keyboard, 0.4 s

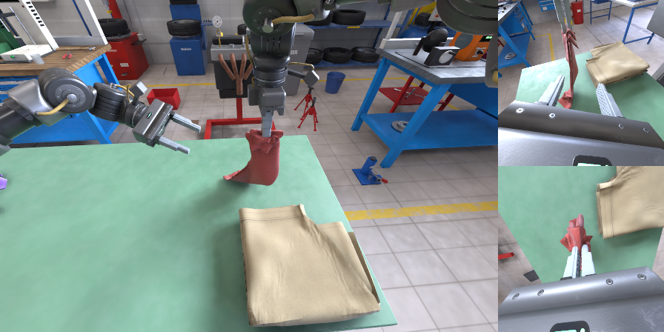R 43 278 406, 0 100 0, 11 0 -99, 5. L -155 305 408, 90 41 -15, -29 30 -91, 61. Base. Head 0 45. Camera 1348, 0 71 71, 100 0 0

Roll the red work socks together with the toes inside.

R> a6 r16 s4 e3 x2 L> d15 r14 s5 k9 q6 l10
